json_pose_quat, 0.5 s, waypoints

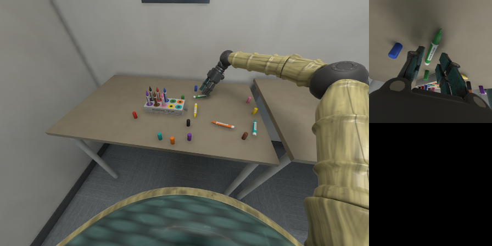R 898 -19 55, -17 47 -87, -94 -34 0, 38. Base. Camera 130 11 518, 68 10 -72, 14 -99 0
{"arm": {"position": [0.898, -0.019, 0.055], "rotation": [0.147, -0.790, 0.557, 0.211], "gripper": 0.038}, "base": [0.000, 0.000, 0.000]}

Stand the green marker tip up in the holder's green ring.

{"arm": {"position": [0.898, -0.019, 0.030], "gripper": 0.002}}
